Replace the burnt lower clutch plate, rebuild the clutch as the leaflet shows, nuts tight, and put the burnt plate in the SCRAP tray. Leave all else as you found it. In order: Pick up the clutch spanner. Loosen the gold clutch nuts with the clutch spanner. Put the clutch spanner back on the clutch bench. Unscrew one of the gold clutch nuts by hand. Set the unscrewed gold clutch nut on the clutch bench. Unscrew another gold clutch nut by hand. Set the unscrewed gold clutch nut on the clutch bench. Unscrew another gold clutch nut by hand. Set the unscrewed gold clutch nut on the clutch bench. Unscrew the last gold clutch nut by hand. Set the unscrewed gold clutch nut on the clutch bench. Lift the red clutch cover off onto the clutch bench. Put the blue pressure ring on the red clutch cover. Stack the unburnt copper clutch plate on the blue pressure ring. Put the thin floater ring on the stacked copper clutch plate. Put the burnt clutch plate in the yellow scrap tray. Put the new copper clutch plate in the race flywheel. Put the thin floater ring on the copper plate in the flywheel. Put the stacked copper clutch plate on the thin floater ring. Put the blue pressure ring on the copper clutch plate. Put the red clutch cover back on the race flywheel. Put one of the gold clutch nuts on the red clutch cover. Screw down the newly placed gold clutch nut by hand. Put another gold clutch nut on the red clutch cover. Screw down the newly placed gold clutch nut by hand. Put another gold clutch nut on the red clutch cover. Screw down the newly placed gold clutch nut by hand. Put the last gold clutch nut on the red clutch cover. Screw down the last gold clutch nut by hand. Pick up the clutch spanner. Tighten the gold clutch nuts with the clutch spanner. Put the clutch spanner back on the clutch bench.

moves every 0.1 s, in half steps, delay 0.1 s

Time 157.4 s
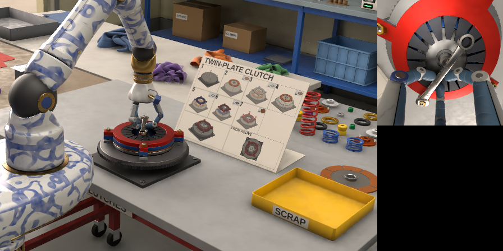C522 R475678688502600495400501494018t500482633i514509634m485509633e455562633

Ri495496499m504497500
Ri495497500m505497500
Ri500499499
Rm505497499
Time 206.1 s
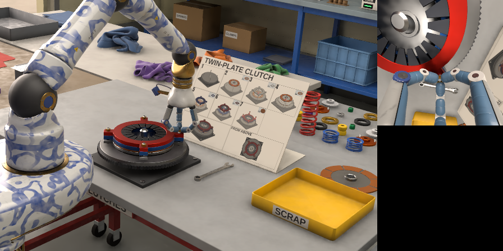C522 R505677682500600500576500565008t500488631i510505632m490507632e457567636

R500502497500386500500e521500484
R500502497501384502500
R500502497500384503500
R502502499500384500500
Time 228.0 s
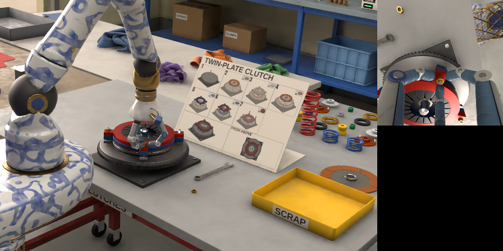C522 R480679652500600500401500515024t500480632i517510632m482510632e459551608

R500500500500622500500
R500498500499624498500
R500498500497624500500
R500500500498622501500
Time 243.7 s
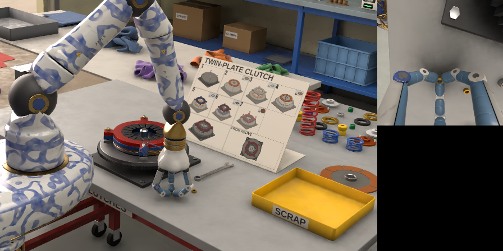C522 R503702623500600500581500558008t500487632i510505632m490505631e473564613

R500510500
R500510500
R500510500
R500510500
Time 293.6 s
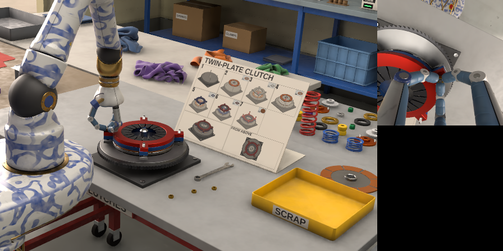C522 R450678677500600500426500567008t500488632i511506632m490506632e443552627

R500500500501378502500
R502500499501378502500
R502502499501378502500
R502502499500378500500e532512491
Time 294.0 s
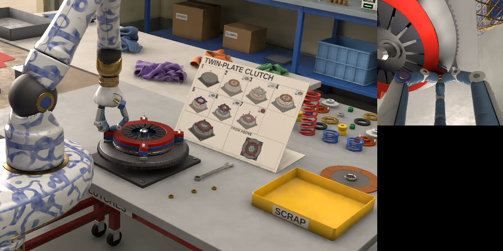C522 R450678677500600500401500483008t500488632i510506631m489506632e451554624

R500500497500378500500t500503498i496496497m505497496
R499500498501378502500t500501499i499499499m502499499
R502500499501386502500t500500499i500501500m500501500
R502500499501426502500t500499500i501501500m499501500
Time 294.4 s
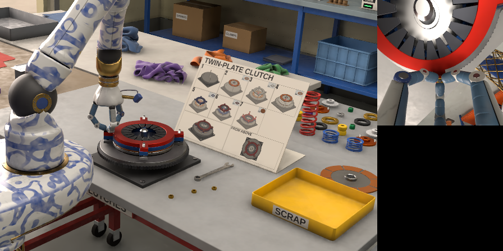C522 R450678677500600500451500413009t500487632i510506631m489506632e458557622

R500502500500480500500t500498500i502501500m499501500
R500502500500546500500t500498500i503501500m499501500
R500500500500596500500t500494500i506503501m495503500
R499498498500618500500m494504500
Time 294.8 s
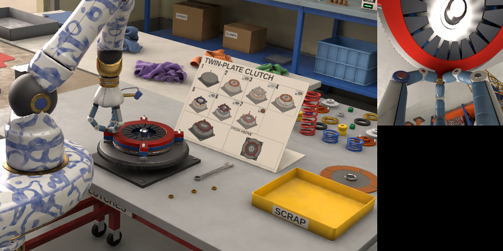C522 R450679677500600500469500405013t500485632i512507631m487507633e460558621

R500498500499622498500
R500500500499624498500m498501500
R498500501499624498500
R500500500499622498500
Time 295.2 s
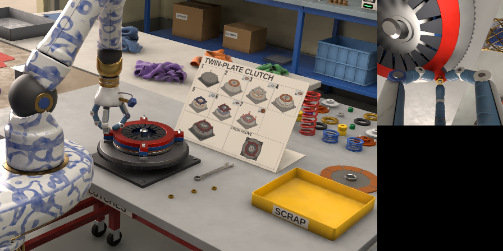C522 R450679677500600500407500464025t500480632i517510632m482511633e452554624

R500498500500622500500m501500500
R500498500500622500500
R500500500499624498500
R500500500497622500500
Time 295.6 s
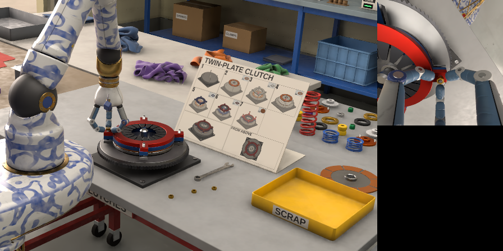C522 R450678677500600501414499550024t500480632i517510632m482511633e445552626

R500500500498622501500
R500500500500622500500
R500500500499622498500
R500498500499622498500
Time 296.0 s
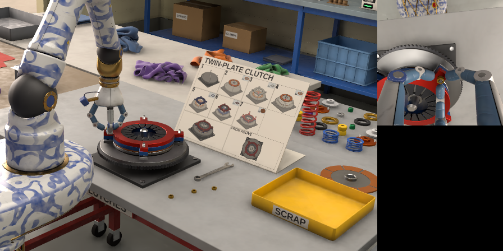C522 R450679677499600500485500599024t500480632i517510632m483511633e438551629

R500498500499624498500
R500500500499624498500
R500500500500622500500
R500500500500622500500
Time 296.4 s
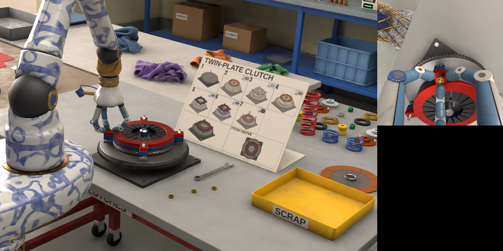C522 R450678677500600500568500573024t500480632i517510632m483511633e431551631

R502500499499622498500
R500500500499622498500
R500500500499622498500
R499500498499622498500
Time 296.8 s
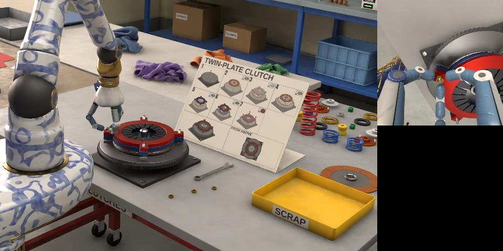C522 R450678677500600500600500492024t500480632i517510632m483511633e424552633

R500498500500622500500t500503500i498499500m502498500e457510514
R500498500500622500500t500505500i496498500m504497500
R500500500499624498500m504497500
R500500500499624498500t500504500i496497500m504497500
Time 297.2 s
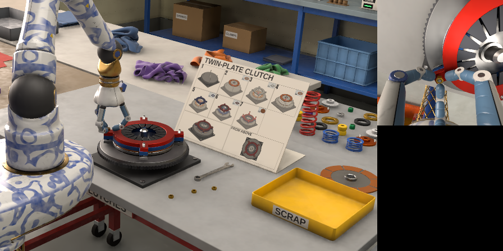C522 R450678677499600500556501417020t500482632i516509632m484509633e416554636

R500500500499614498500t500504500i496497500m505498500
R500500500499572498500t500504500i496497500m505498500
Rt500499500i496498500m500500499
R500500500500504500500t500500499i498499499m502498498
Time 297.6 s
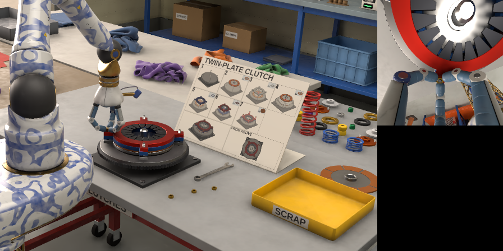C522 R450678677500600500484500401011t500487633i512506633m488507633e408557639

Rt500503498i496498496m505496496
R500500500500490500500t500504498i495497496m506496496
R500500500500448500500
R500500500500406500500
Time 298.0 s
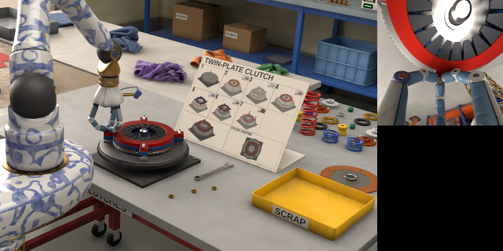C522 R450678677500600500484500401009t500487632i511506632m489506632e408557639

R500500500501382502500t500503498
R500500500501378502500i495497496m506497496
R500498500501376502500t500504497i494497496m507497496
R499498498501376502500
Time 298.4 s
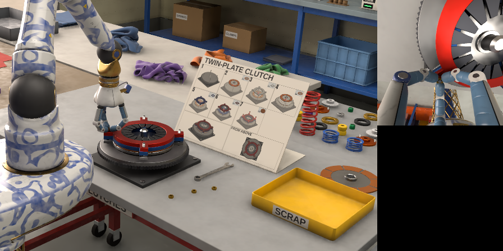C522 R450678677500600500558500418009t500487632i510506632m489506632e416554636

R500500500501378502500
R500500500501378502500
R500498500501376502500
R500500497501376502500
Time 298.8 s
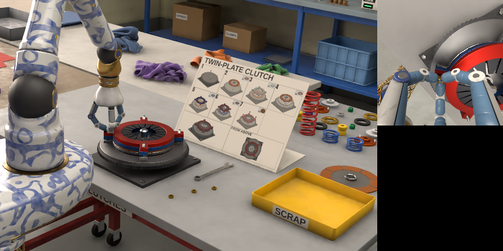C522 R450678677500600500600500494008t500487632i510506632m490506632e423552634

R500500497500378500500
R500500497500378500500
R500500500501378502500
R500500500501378502500
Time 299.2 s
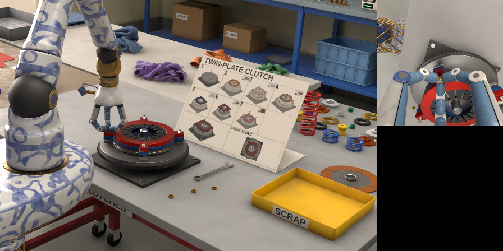C522 R450678677500600500566500575008t500488631i511506632m490507632e430551631

R502500499501376502500
R502500499501378502500
R502500499500378500500
R500500497500378500500
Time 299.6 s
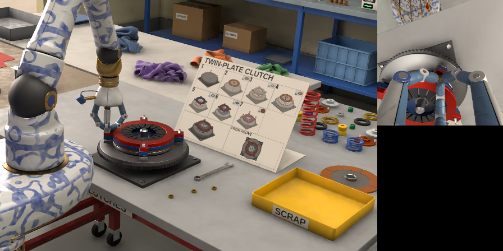C522 R450678677500600500483500599008t500488631i511506632m490507632e438551629

R500500497501378502500
R502500499501378502500
R502500499500378500500
R502500499500376500500
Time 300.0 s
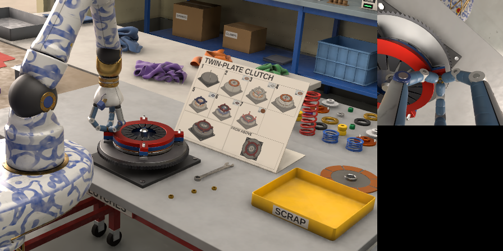C522 R450678677500600501413500549008t500488631i511506632m490507632e445552626

R502500499501376502500m507496495
R502500499501378502500
R502500499500378500500
R502500499500376500500t500503499i495497497m506497496
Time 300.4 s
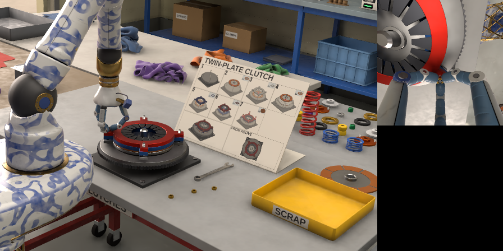C522 R450678677500600500408500462008t500488631i510506632m490507632e453554623

R502502499501378502500t500501500i498499499m502499499e536514490
R502500499501386502500t500499500i501500500m500501500
R500500500501428502500i501501500m499501500
R500502500500480500500t500498499i502501500m499501500
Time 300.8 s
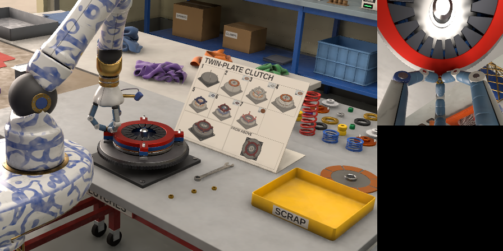C522 R450678677500600500470500405010t500487632i511506632m488507633e460557621

R499502498500544500500t500498500i502501500m498501500
R499500498500596500500t500494500i506503500m495503499
R500498500500620500500m495503500
R500498500499624498500t500496501m497502500
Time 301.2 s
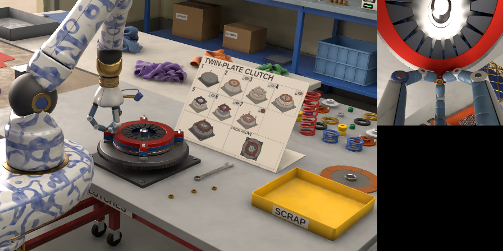C522 R450679677500600500450500413016t500484632i514508632m486509632e458556622

R500500500497624500500
R500500500497622500500
R500498500499622498500m499500500
R500498500499622498500
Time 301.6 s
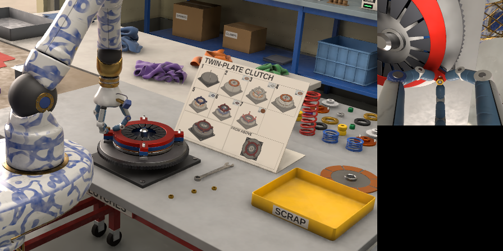C522 R450679677500600500401500486024t500480633i517510632m483511632e450554625

R500500500500624500500
R500500500500622500500
R500498500499622498500
R500498500497622500500
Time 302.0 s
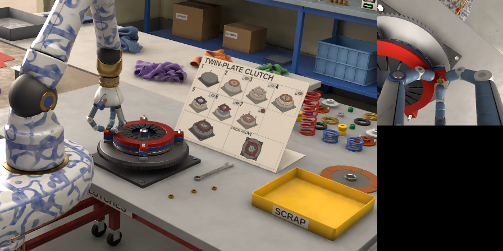C522 R450678677500600501427499568025t500480633i517510632m482510632e443552627

R498500501499624498500
R500500500499624498500
R500498500500622500500
R500498500500622500500
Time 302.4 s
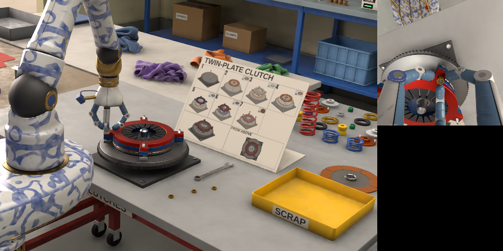C522 R450678677500600500508500600025t500480633i517510632m482510632e435551629

R500500500499622498500
R500500500499622498500
R500500500499622498500
R502500499500622500500
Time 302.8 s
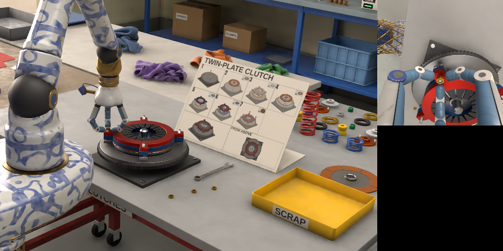C522 R450678677500600500583500556025t500480633i517510632m482510632e429551632

R500500500500622500500
R500498500499622498500
R500498500499622498500
R500500500499624498500t500503500i498499500m502499500
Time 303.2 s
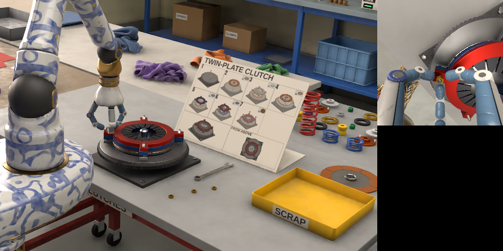C522 R450678677499600500596501470025t500480633i517510632m482510632e422552634

R499500498499622498500t500505500i496498500m504497500
R500500500499622498500t500505500
R500500500499622498500t500504500i496498500m504498500
R500500500499614498500t500504500i496498500m504498500
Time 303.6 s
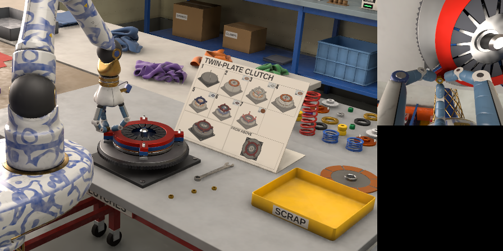C522 R450678677500600500536500407017t500484633i515508632m485508633e414554637

R500500500500574500500t500499500i496498500m504498500
R500500500500528500500i496498500m504497500
Rt500501499i499500499m501499499
Rt500504498i497498497m503498497
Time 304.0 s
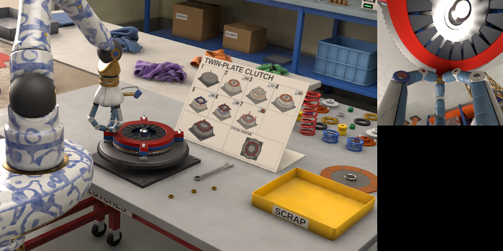C522 R450678677499600500482500402012t500485633i511506633m488507633e410556639

Rt500506497i495497495m506497495
R500500500500492500500i494497496
R500498500500452500500t500504498i494496496m507496495
R500498500500410500500t500504498i494496496
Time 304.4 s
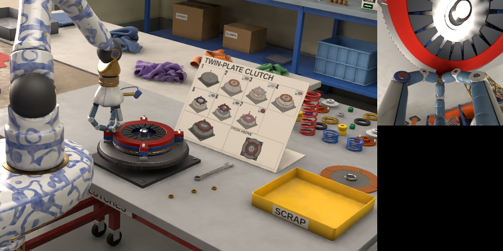C522 R450678677500600500484500401009t500487632i511506632m489506632e410556639

R502498499501390502500t500505497i493496495m507496495
R500498500501386502500i492496494m508496494
R500498500501384502500t500506496i491495494m509495494
R500498500501384502500t500507496m510495493
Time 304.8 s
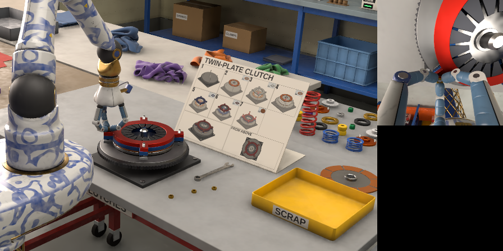C522 R450678677500600500554500416008t500488632i510506631m489506632e416554636

R502498499501386502500
R500498497501386502500
R500498497501384502500
R500500500501384502500
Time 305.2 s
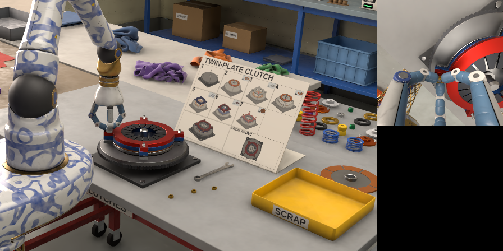C522 R450678677500600500599500484008t500488632i510506632m490506631e423552634

R502500499500386500500
R502498499501386502500
R499498498501384502500e523498490
R502500499501386502500
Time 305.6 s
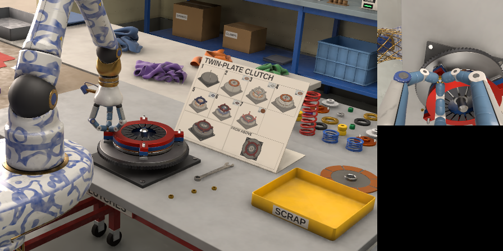C522 R450678677500600500578500563008t500488632i510506632m490506631e430551631

R500500500500386500500i490495493m508495494
R502500499500384500500
R502500499501384502500
R502500499501386502500
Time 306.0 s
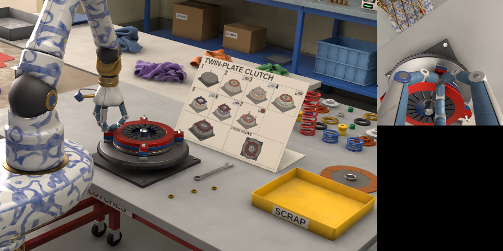C522 R450678677500600500505500600008t500488632i510506632m490506631e435551629

R502500499501386502500
R502500499500384500500
R502500499500384500500
R500500500501386502500
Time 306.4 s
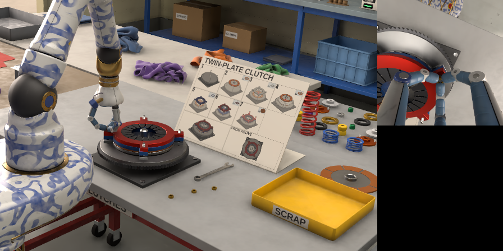C522 R450678677500600500428500570008t500488632i510506632m490506632e442552627

R502500499501386502500
R502500499501386502500
R500500500500384500500
R500500500500384500500
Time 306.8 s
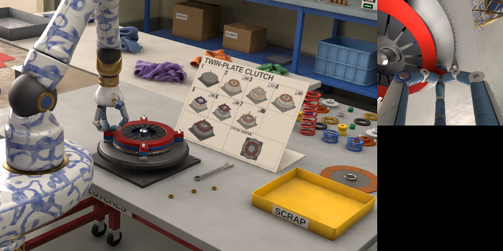C522 R450678677500600500400500494008t500489631i510506632m489506632e449553624

R500500500501386502500
R500500497501386502500
R502500499501384502500
R502500499501392502500
